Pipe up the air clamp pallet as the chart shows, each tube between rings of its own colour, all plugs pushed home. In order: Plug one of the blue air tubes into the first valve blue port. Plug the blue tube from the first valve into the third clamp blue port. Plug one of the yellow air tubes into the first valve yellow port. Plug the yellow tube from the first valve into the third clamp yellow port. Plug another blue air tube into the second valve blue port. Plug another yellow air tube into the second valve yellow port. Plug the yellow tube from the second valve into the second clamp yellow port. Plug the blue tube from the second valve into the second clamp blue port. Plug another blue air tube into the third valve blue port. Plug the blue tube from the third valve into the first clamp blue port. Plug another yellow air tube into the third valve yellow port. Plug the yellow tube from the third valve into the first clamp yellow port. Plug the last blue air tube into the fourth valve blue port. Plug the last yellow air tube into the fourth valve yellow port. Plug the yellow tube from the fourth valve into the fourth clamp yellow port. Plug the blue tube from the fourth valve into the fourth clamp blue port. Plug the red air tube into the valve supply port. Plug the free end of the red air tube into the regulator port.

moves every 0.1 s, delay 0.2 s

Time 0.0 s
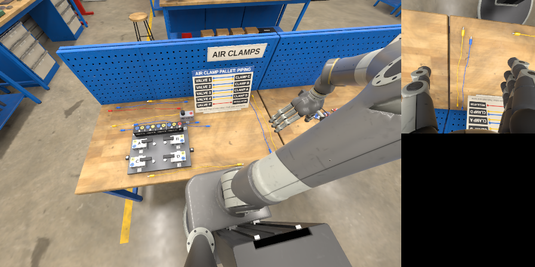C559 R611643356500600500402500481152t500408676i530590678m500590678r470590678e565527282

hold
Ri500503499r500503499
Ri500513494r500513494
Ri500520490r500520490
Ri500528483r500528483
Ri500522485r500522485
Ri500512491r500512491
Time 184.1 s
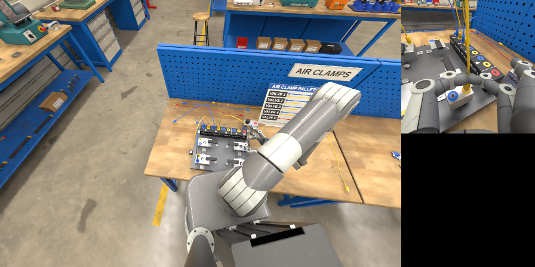C559 R568697358423530557558495581000t500489657i530594676m500506659r470595676e598581330

R501506502502501495500
R501507501502500495500
R501508501501500495500
R501509502501501495500
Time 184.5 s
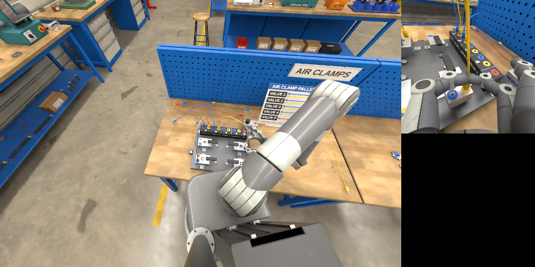C559 R568698358426534558558489581000t500490657i530594676m500506659r470595676e597579331

R500509502502500496500
R501511502
R501514502
Rt500522484m500465471
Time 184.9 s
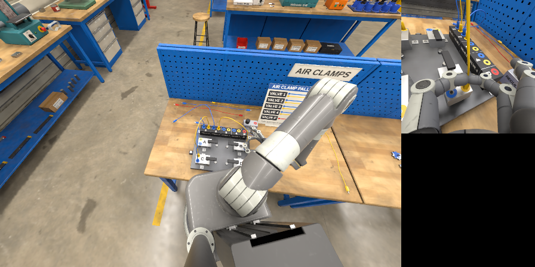C559 R569699358427537558556484581000t500490657i530594676m500506659r470595676e596579332

Rt500520486i500501500m500467475r500501499
Rt500518488i500503499m500470478r500503499
Rt500516490i500504498m500473481r500504498
R502511502t500515491i500505498m500475483r500505498
R503507502t500505496i500512494m500488492r500512493
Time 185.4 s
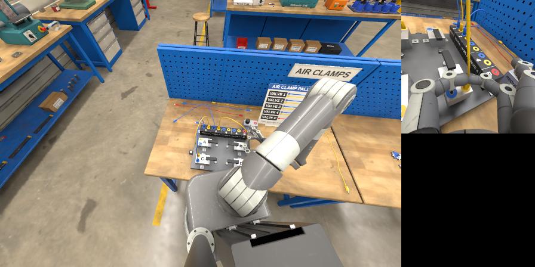C559 R568699358428537558556483581000t500490656i530597675m500506658r470597675e595579333

R503504502t500491500i500516490m500507499r500519488
R502502502500501501500t500485501i500522485m500517501r500519487
R502500500t500484502i500518487m500519502r500517487
R501499499t500486502m500515502r500510493
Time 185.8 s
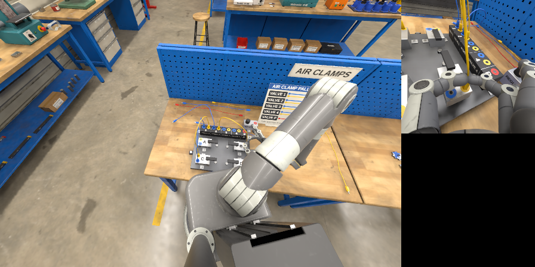C559 R569699358428538558557484581005t500484656i530613666m500512658r470614665e595578331

R502498498t500495501m500505501r500506495
R507498495m500500501
R516496493500500499500t500501500m500498500
R526489497499499495500
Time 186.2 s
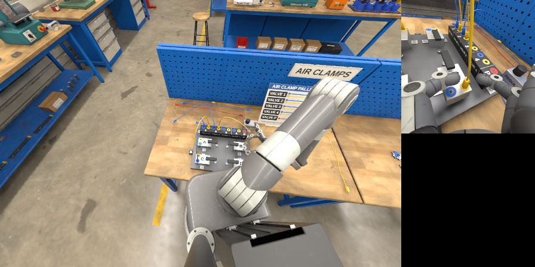C559 R570698357428537559557484580029t500473658i530625657m500525660r470624657e596578330

R531480507498498491500
R532471521498498487500
R529464532498499484500
R521460540497501483500e452455503
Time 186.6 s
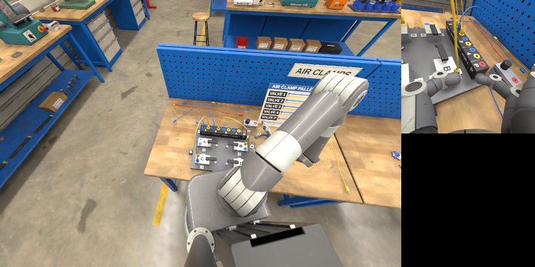C559 R583690360432547556554479582027t500474658i530625657m500524660r470625657e590567328

R509459544496503484500
R497460546496504486500
R487462546496506488500
R478465544495509490500
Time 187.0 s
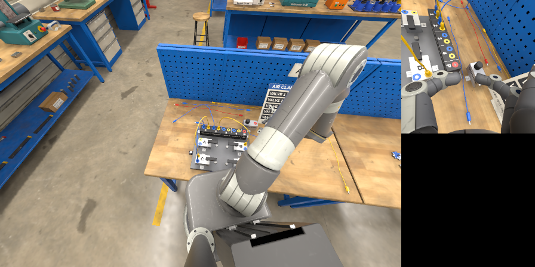C559 R588673379447565555550471582027t500474658i530625657m500524660r470625656e568548327

R470469543496511492500
R463473541497513495500
R457476538498514498500
R453479534499515499500
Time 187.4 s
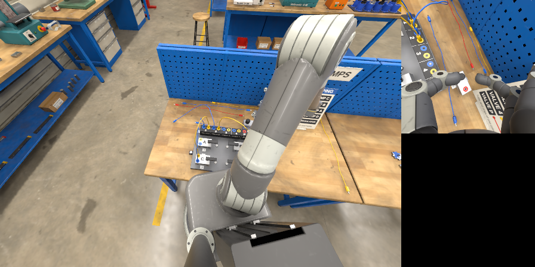C559 R576659398465574557560470575027t500474658i530625657m500524660r470625656e546535320

R450481531499516501500
R447483527499518502500
R445486522500518503500
R442488517500517504500
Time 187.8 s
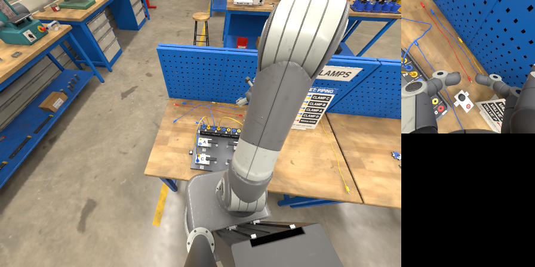C559 R555650412479575563577473558027t500474658i530625657m500524660r470625656e532528310

R441491513499516504500
R439492509498516504500
R448493505498514503500
R470495502499508502500e489500495
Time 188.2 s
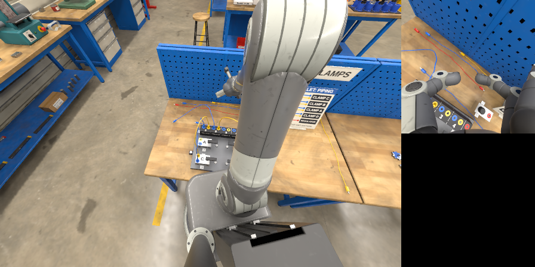C559 R528646418491575565591480537027t500474658i530625657m500524660r470625656e524525303

R490499501
R497500501499501500500
R497500500
R495500500500501500500
